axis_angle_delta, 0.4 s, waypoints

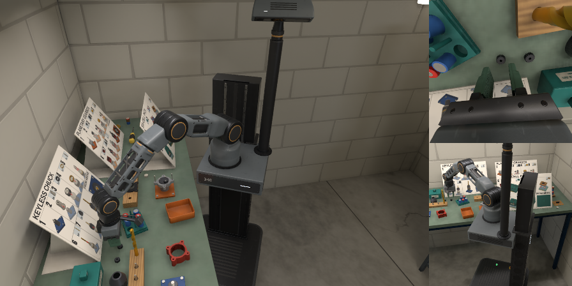R 550 -300 50, -1 0 -100, 89 45 0, 32. Base. Camera 1129 223 915, -82 -21 -54, -26 97 1

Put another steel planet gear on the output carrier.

position: 0.2 0.1 -3.6; rotation: -0.58 -0.81 0.01 0.6
